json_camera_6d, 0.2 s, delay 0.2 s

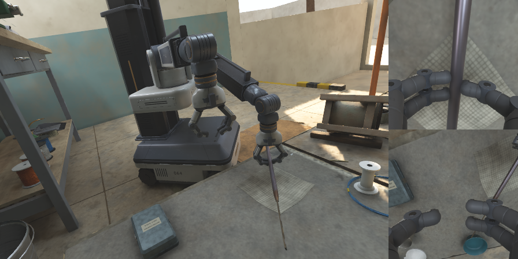R 58 16 616, 17 91 38, 96 -24 14, 29, tips 0 -23 130, 12 22 131, -12 22 130. L 296 134 818, 17 91 39, 96 -7 -25, 9, tips 0 16 129, 12 -10 131, -12 -10 131. Camera 537, -17 -91 -38
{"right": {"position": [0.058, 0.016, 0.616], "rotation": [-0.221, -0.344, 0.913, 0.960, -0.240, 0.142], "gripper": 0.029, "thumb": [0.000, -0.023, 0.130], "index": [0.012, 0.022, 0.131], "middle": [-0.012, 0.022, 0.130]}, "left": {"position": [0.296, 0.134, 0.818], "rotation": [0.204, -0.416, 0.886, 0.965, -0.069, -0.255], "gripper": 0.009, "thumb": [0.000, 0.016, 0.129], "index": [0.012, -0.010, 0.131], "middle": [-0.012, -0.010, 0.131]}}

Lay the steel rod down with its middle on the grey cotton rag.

{"right": {"position": [0.064, 0.045, 0.629], "rotation": [-0.221, -0.344, 0.913, 0.960, -0.240, 0.142], "gripper": 0.029, "thumb": [0.000, -0.024, 0.130], "index": [0.012, 0.023, 0.130], "middle": [-0.012, 0.023, 0.130]}, "left": {"position": [0.301, 0.162, 0.829], "rotation": [0.204, -0.416, 0.886, 0.964, -0.069, -0.255], "gripper": 0.000, "thumb": [0.000, 0.003, 0.120], "index": [0.012, 0.000, 0.125], "middle": [-0.012, 0.000, 0.124]}}
